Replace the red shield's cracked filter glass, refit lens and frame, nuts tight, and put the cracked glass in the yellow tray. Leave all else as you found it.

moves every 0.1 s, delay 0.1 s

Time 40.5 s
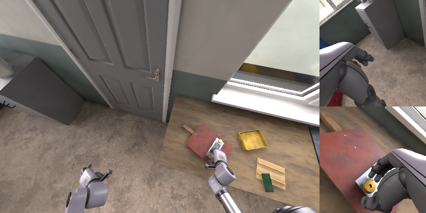C563 R591723269499600499546501589041t515519624i523575626m505575625r489540566l473538559e590637176 L416693245495599512592509462096t515512623i526395624m505394625r484394622l460398603e431637147 E485563

R500500501500556499500
R500500501500557500500
R500499500499557500500
R499499500499556500500
R499500501499556500500
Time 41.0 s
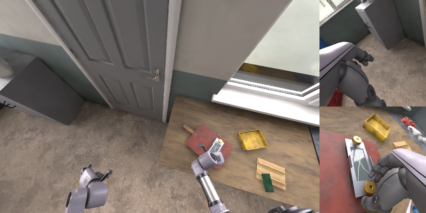C563 R591723269499600501600501506041t515519624i523575626m505575625r489540566l473538559e573648190 L416693245495599512592509462096t515512623i526395624m505394625r484394622l460398603e431637147 E485563

R500500501498556500500
R501499500498556500500
R500499500498538499500
R500499500498517500500
hold
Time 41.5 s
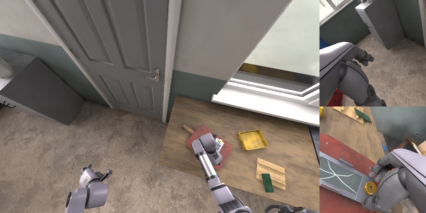C563 R591723269500600501565501424041t515519624i523575626m505575625r489540566l473538559e575653210 L416693245495599512592509462096t515512623i526395624m505394625r484394622l460398603e431637147 E485563

hold
Ri500498500m500499500
R499501500500501500500t500504500i500495500m500496500
R499501500500502500500t500507500i499492500m500492500
Rt500510500i499490500m500490500
